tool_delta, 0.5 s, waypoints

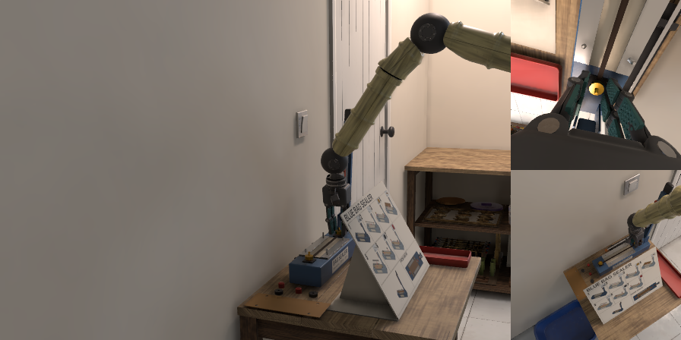R 255 594 1985, 7 99 12, -89 1 46, 31. Base. Camera 691, -1 19 98, 100 3 0

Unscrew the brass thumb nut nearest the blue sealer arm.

R499503502515500607485 B500500500
